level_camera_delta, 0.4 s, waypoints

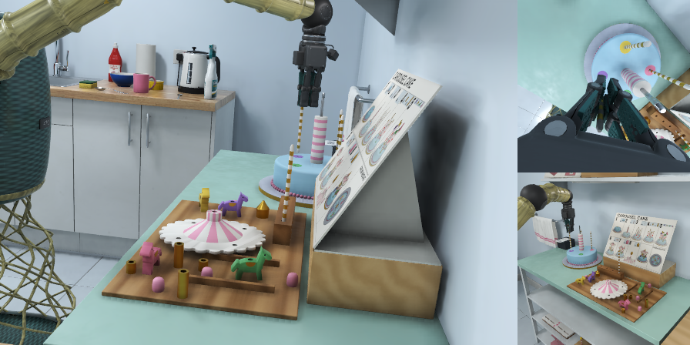R 147 164 1450, 1 100 0, 26 0 -97, 7. Base. Camera 1244, 2 25 97, 100 -8 0

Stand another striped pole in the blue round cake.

R500513499500501500493 B500500500
